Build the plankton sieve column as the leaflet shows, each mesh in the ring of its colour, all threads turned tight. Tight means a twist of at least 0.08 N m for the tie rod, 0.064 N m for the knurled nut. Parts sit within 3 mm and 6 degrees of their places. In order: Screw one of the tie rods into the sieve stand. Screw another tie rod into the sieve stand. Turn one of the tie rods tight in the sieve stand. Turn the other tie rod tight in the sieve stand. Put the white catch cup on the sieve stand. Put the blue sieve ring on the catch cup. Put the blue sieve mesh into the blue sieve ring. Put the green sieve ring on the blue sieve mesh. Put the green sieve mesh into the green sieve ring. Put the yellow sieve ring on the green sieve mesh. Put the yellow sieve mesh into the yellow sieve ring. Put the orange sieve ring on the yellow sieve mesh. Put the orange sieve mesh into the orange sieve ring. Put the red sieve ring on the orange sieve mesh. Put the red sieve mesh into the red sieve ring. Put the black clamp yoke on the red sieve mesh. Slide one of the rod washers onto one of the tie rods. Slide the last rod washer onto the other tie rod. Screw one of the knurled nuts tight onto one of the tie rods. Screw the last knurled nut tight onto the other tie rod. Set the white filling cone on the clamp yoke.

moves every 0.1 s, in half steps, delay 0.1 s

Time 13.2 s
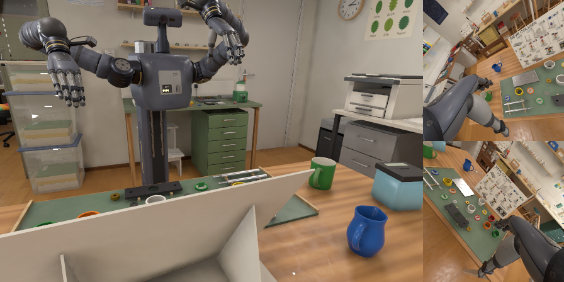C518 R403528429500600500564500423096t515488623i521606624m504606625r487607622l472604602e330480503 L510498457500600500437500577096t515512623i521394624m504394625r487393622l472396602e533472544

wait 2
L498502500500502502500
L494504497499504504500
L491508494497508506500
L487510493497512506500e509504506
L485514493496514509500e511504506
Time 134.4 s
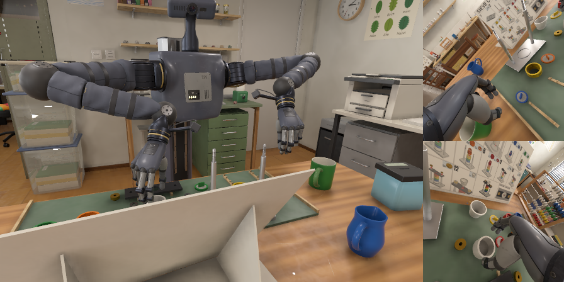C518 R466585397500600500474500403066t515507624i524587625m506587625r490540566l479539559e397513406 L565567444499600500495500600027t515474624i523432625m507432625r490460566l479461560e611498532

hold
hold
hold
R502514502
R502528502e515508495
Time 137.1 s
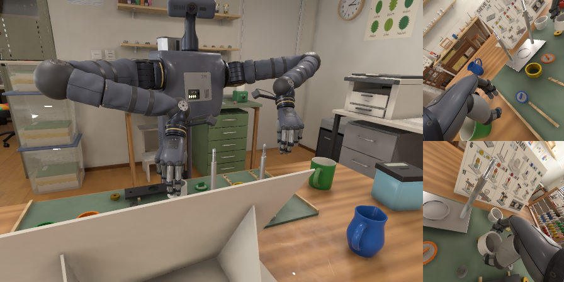C518 R484582404500600500496500400050t515514624i524578625m506579625r490540559l479540553e414511399 L565567444499600500495500600027t515474624i523432625m507432625r490460566l479461560e611497532

R604500534500468500500r499502500l500501500e596500486
R603502524500468498500t500509499i500496500m500496499e589500494
R597506494500470498500t501511499i499495500m500494499r500501499e562496497
R587508461500470498500l500500499
R561508438500472498500t501510499m500495499r500501498
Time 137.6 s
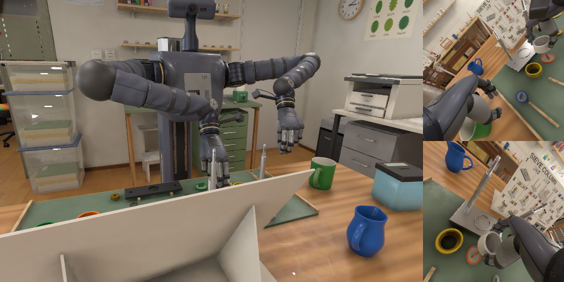C518 R515583409500600500528500404050t515514624i524579626m506579625r490542558l478541553e440511396 L565567445499600500495500600027t515474624i523432625m507432625r490460566l479461560e611498532

R534508429500476498500t500509499
R515510442500482498500t500508499i500496499
R507510461500488498500m500496499
R502510480r500500501
R500510492t500509499e498502500
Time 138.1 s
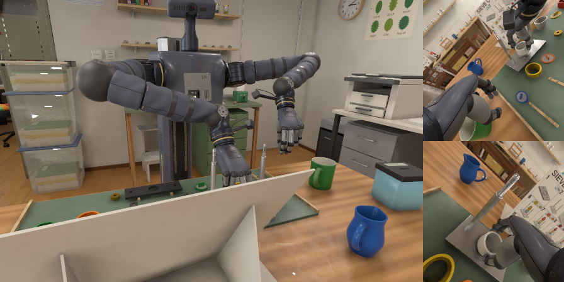C518 R523585395500600500545500411050t515514624i524578625m506579625r490543556l478541552e437512396 L565567444499600500495500600027t515474624i523432625m507432625r490460566l479461560e611498532

R498508498t500510499m500495499e502498500
Rr500500499
hold
R500498500l500501499
hold
R500498500500498500500
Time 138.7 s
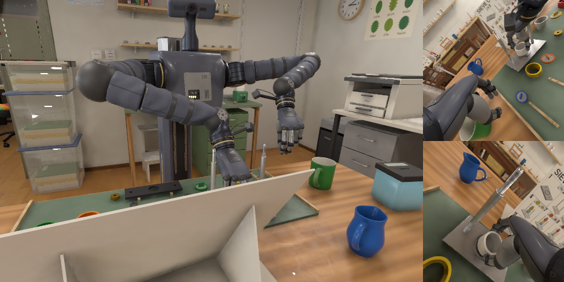C518 R523586394500600500545500411050t515514624i524578625m506579625r490543556l478542551e437511396 L565567444499600500495500600027t515474624i523432625m507432625r490460566l479461560e611498532

hold
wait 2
R500502502
R497504504
R498506502
R500506500
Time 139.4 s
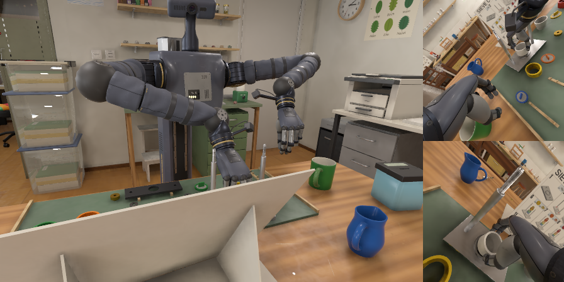C518 R523587395500600500546500411050t515514624i524578625m506579625r490543556l478542551e437512396 L565567444499600500495500600027t515474624i523432625m507432625r490460566l479461560e611498532

R500508500
R500510500
R500510500
R500508502
hold
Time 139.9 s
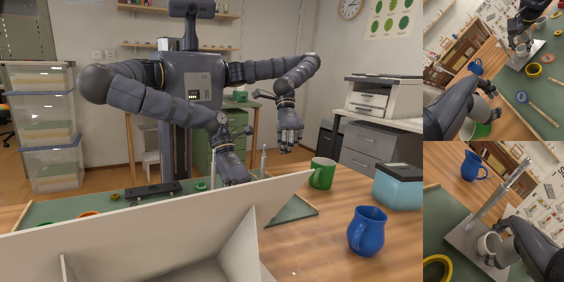C518 R523589395500600500546500411050t515514624i524578625m506579625r490543556l478542551e438513396 L565567444499600500495500600027t515474624i523432625m507432625r490460566l479461560e611498532

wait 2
R500500500t501505500i500498500m500498500
Rt500499500i500499500m500499500
Rt500498500i500501500m500501500
R500498500t500497500i500503500m500503500
R500486500t500497500i500504500m500504500
R500468500t500494500i500507500m500507500r500499502l500499501
R503440496m500505500r500498504l501498505
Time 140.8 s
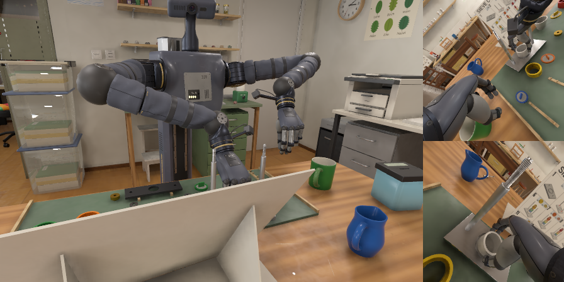C518 R523587395500600500546500411058t515510624i524582625m506583625r490543556l478542551e437512396 L565567444499600500495500600027t515474624i523432625m507432625r490460566l479461560e611498532

R510416490t500497500r500499503l500499503e498452502
R530414473r500499506l501499505e514452503
R549426456l501499504e534464504
R564452441r500499505e548478505
R569472428i499500500r500500502l500500502
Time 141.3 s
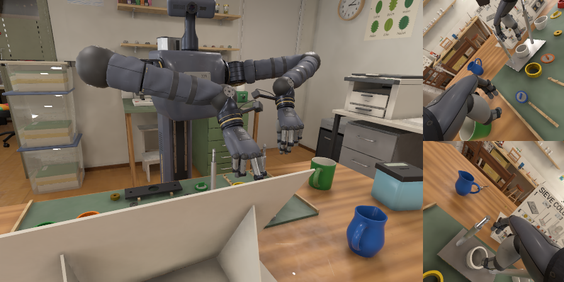C518 R531567387500600500546500411066t515506624i524587625m506587625r490541564l479539558e442502397 L565567445499600500495500600027t515474624i523432625m507432625r490460566l479461560e611498532

R544488419r500500502
R505500418l500500501
R453506436
R410510461e415498496
R392510478498500500500
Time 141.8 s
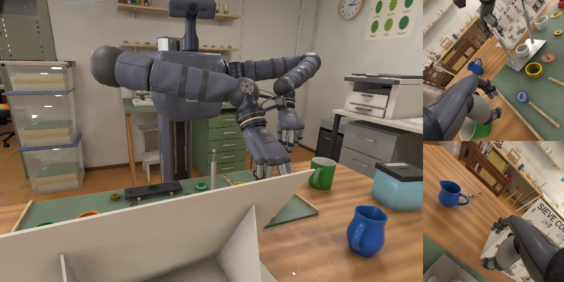C518 R535565369500600501546501411066t515506624i523587625m506587625r490540566l479539559e443503397 L565567444499600500495500600027t515474624i523432625m507432625r490460566l479461560e611498532

R391508483
R391512485
R391514485
R393512484e405506527
R393510484e408502534
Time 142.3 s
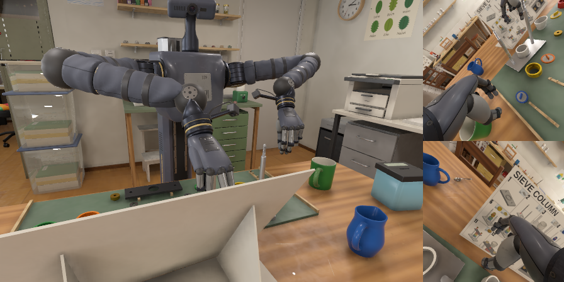C518 R502569363500600500546500411066t515506624i523587625m506587625r490540566l479539559e409505401 L565567444499600500495500600027t515474624i523432625m507432625r490460566l479461560e611498532

R393508484
R391508483
R391510483
R393512484
R393510484
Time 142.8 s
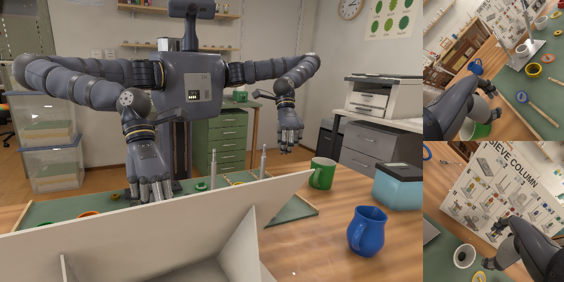C518 R472571358500600500546500411066t515506624i523587625m506587625r490540566l479539559e385509414 L565567444499600500495500600027t515474624i523432625m507432625r490460566l479461560e611498532

R393510484
R393512484
R393514484
R393520484
R397526485
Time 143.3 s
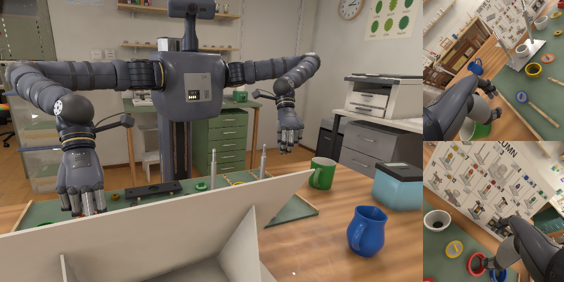C518 R442575353500600500546500411066t515506624i523587625m506587625r490540566l479539559e370513429 L565567444499600500495500600027t515474624i523432625m507432625r490460566l479461560e611498532

R411534487
R429538491
R454536493
R478530496
R494522499
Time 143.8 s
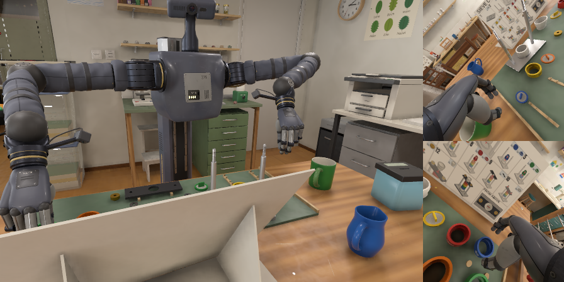C518 R423584351500600500546500411066t515506624i523587625m506587625r490540566l479539559e367514435 L565567444499600500495500600027t515474624i523432625m507432625r490460566l479461560e611498532

R498514500
R500506500
hold
hold
R500500500
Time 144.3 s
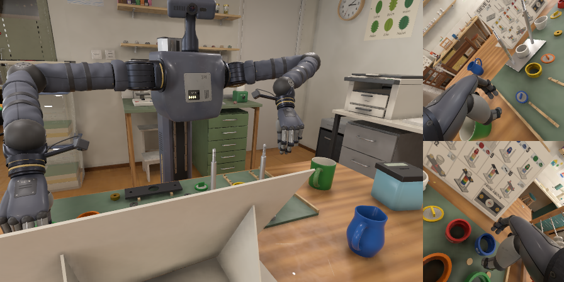C518 R422587350500600500546500411066t515506624i523587625m506587625r490540566l479539559e367514434 L565567444499600500495500600027t515474624i523432625m507432625r490460566l479461560e611498532

hold
R502504498
R505508497
R505518497
R502526498
R500526502
R500520502
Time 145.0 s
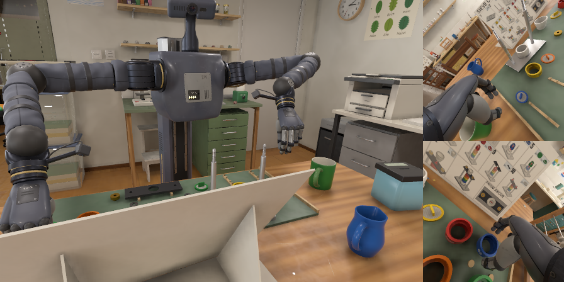C518 R423592350500600500546500411066t515506624i523587625m506587625r490540566l479539559e369514432 L565567444499600500495500600027t515474624i523432625m507432625r490460566l479461560e611498532

R500512500
hold
hold
hold
R500500500t500505500i500494500m500495500
hold
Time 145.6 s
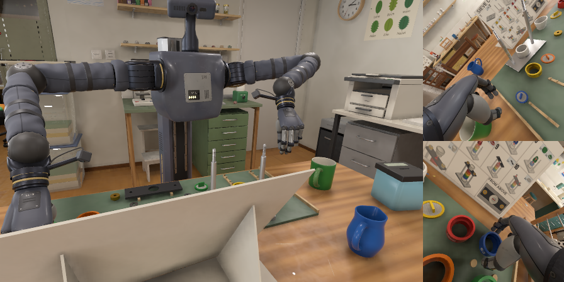C518 R423594350500600500546500411064t515507624i523585625m506586625r490540566l479539559e369514431 L565567444499600500495500600027t515474624i523432625m507432625r490460566l479461560e611498532

R500502500t500505500i500495500m500495500
Rt500505500i500496500m500495500
hold
Rt500502500i500499500m500499500
Rt501514498i500494499m500494498r500500498l500500499
R500496502t502526496i499488499m500489497r500500497l501500497
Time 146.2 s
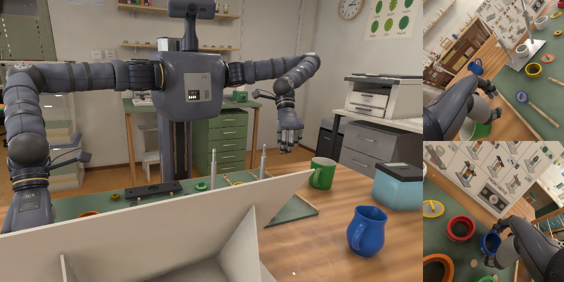C518 R423594350500600500546500411052t515512624i523580625m506579626r490540566l479539559e369514431 L565567444499600500495500600027t515474624i523432625m507432625r490460566l479461560e611498532

R500484502t502528494i499486498m500487496r500500497
R504468501t502525495i499485498m500487497r500500497l501501497
R522446502t501520497i499488499m500489498r500500497
R544432504t501515498i499490499m500492499r500500497l500500498
R572442506t501512498i499493499m500494499r500500497l500500498
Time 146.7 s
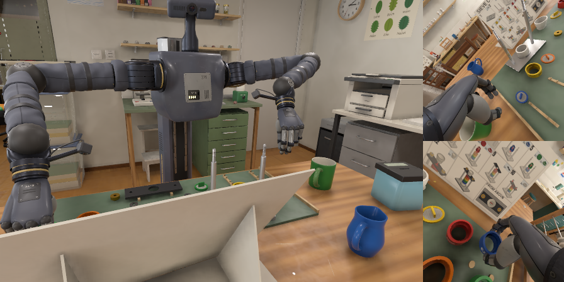C518 R426585350500600500546500411049t515514624i524578626m506578625r490540561l479540555e368514432 L565567444499600500495500600027t515474624i523432625m507432625r490460566l479461560e611498532

R594458508t501509499i499495499m500496499l500500498
R604470510t501507499r500501497l500501498
R606472510t501506500i500496500m500497500r499501499e545482447 Le500502500
R606474510t500506500r499501500
R606470508t500508500l500500501
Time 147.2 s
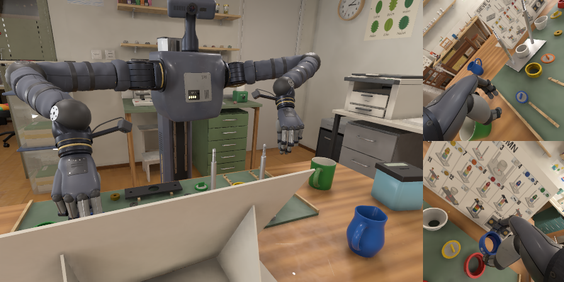C518 R453575353500600500546500411051t515513624i524578625m506578625r490541558l479541552e379510420 L565567444500600500495500600027t515474624i523432625m507432625r490460566l479461560e611498532

R606476512t500510499i499495499m500496499r500501500
R604474510t501509499r500501499l500500499
R604474510t501508499l500500499e574476451
R606472510i500496500m500497499
R606472510
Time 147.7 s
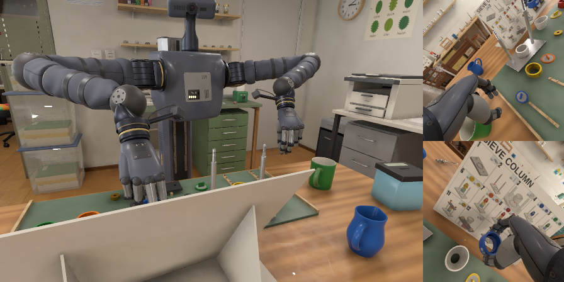C518 R479568355500600500546500411050t515513624i524578625m506578625r490542558l478541552e394506408 L565567444500600500495500600027t515474624i523432625m507432625r490460566l479461560e611498532

R604474511t501510499i500495500
R603474517m500496499r500501499e589478470
R600476529e584480477
R588482551i499495499e572482485
R574490573t500509499
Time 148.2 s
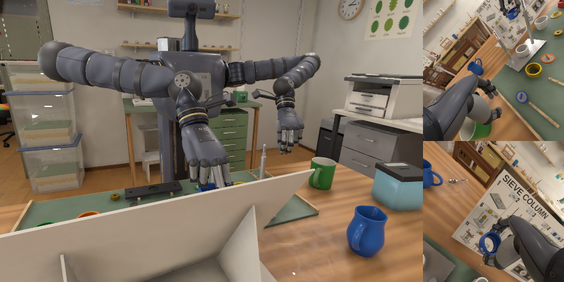C518 R510561362500600500546500411050t515513624i524578626m506578625r490543557l478541552e422500398 L565567444500600500495500600027t515474624i523432625m507432625r490460566l479461560e611498532

R552494591t500508499
R534504600
R522522598t501510500
R518542589t501511499l500501499e535506496
R511562561i499495500r500500499
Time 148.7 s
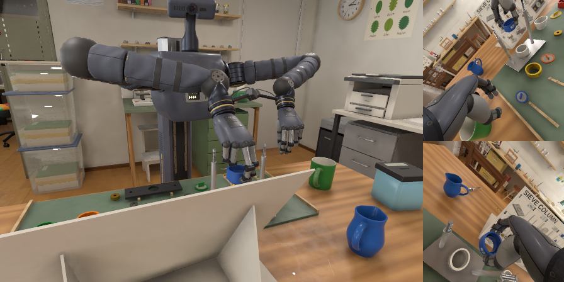C518 R522563387500600499546499411050t515513624i524578625m506578625r490543557l478541552e432500397 L565567445499600500495500600027t515474624i523432625m507432625r490460566l479461560e611498532

R506570532
R502558513t501510499
R501538504
R500522502t501509499
R500514502
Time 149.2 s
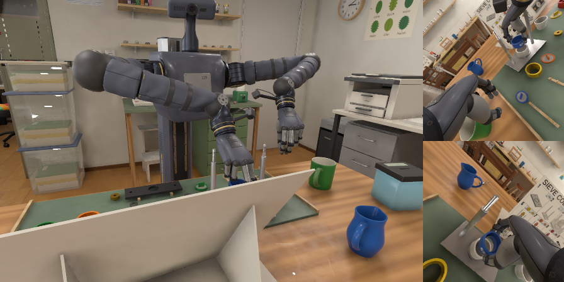C518 R523578394500600500546500411050t515513624i523579626m506578625r490543556l478542551e436507396 L565567444499600500495500600027t515474624i523432625m507432625r490460566l479461560e611498532

Rt500508499
R498502498m500497500r500500501l501500501
hold
Rt501509499i500495499
R500500502m500496499
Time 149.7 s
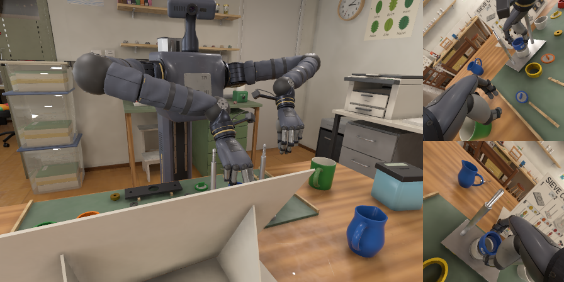C518 R523579394500600500546500411050t515513624i523578626m506578625r490543557l478542552e436507396 L565567444499600500495500600027t515474624i523432625m507432625r490460566l479461560e611498532

hold
hold
hold
R500502502
R497506504r500500499
R497510504
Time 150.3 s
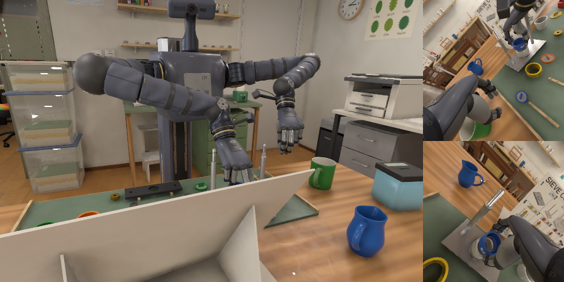C518 R523580394500600500546500411050t515513624i524578625m506578625r490543557l478542552e436508396 L565567444499600500495500600027t515474624i523432625m507432625r490460566l479461560e611498532

R500512500l500500499
R500512500e504500501
R500512500 Le498494498
R502508500
R500510500
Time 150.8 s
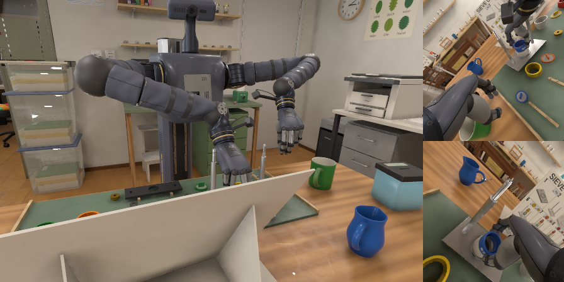C518 R523583395500600500546500411050t515513624i524578625m506578625r490543556l478542551e437508396 L565567445499600500495500600027t515474624i523432625m507432625r490460566l479461560e611498532

hold
hold
Rt500508500i499496500m500497500 L498504498500496500500t500497500i500504500m500504500
R500500500t500503500i500499500m500499500 L493510497500490500500t500496500i500505500m500505500
Rt500499500i500501500m500501500 L487520493500482498500i500505500
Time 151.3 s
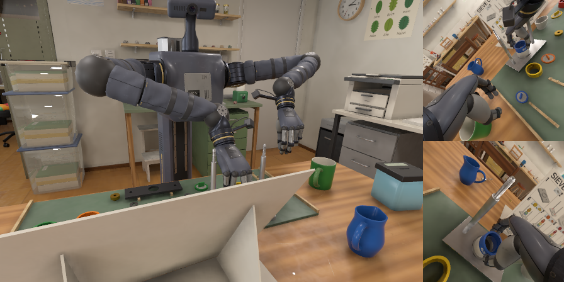C518 R523584395500600500546500411051t515513624i524578625m506578625r490543556l478542551e437508396 L565568444499600500493500600023t515473624i524434625m507434625r490460566l479461560e611498530

R500498500t500498500i500502500m500502500 L483530491500474498500t500499501i500501500m500501500
R500488500t500497500i500503500m500503500 L479534490500468500500t501497499i500502499m500502499l500500499
R500470500t500496500i500504500m500504500 L476536489500466500500t500498500i500501500m500501500l500501500
R499440504t500496500i500506500m500506500r500499502l501498502 L476536489500466500500t500496499i500503499m500503499l500500499
R496416511t500498500r500498506l500499503 L476538489500464500500t501492498i499505499m499504499r500500498l500500498e477524430
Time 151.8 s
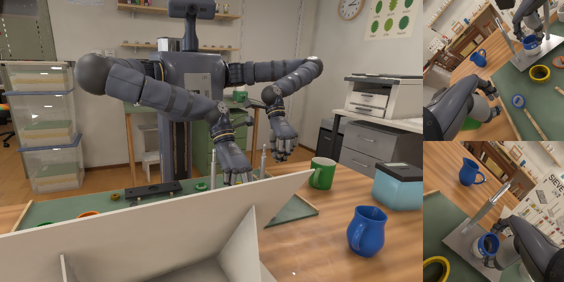C518 R523579395500600500546500411059t515509624i524583625m506582625r490543556l478542551e436505397 L559577442500600500466500594015t515468624i524438625m507438625r490460566l479461559e608505515

R488410530r500498506l500498506 L476538489500464500500t500501500i500499500m500499500r500499500l500500501
R480420551r500500502l500499503 L478536490500466498500t500503501r500500501l500500501
R462446570r500500502e482466507 L481532492500470498500
R443474573r500500502l501500502e472476507 L487526493500476500500
R419490542 L493518497500484500500
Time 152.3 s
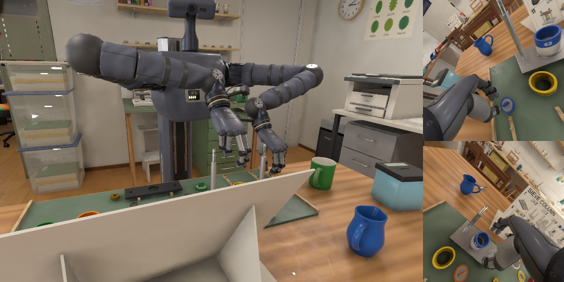C518 R516559407500600499546499411064t515507624i524586625m506586625r490541562l478539556e430495398 L554586439500600500438500579015t515468624i523438625m507438625r490460566l479461559e602512500

R400496501r500500502 L496512499500490500500
R395498476r500500502l500500502 L496510499
R395498464 L496510499
R398498458e369528559
R400498459e372530572
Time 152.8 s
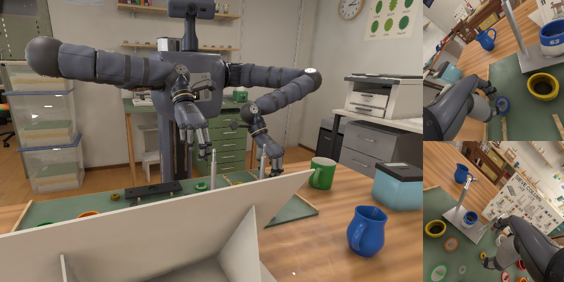C518 R492558406501600500546500411064t515507624i524586625m506586625r490541565l479539559e403500404 L553590438500600500433500574016t515468624i523438625m507438625r490460566l479461559e601515498

R400498459
R398500458
R398500456
R400502457500500502500 L502500500500498500500
R400506459 L502500500
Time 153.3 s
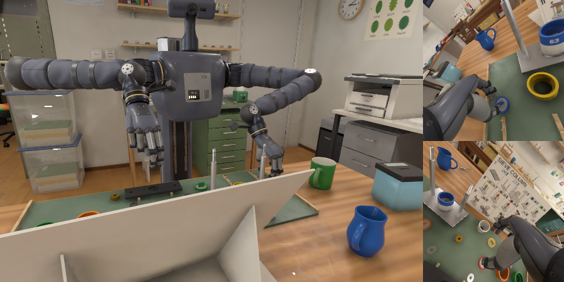C518 R461558392500600500546500411064t515507624i524586625m506586625r490541566l479539560e368513433 L553590438500600500433500574016t515468624i523438625m507438625r490460566l479461559e601515498

R402512459e456540583
R413522463e469536569
R428528470
R453528481
R477526492
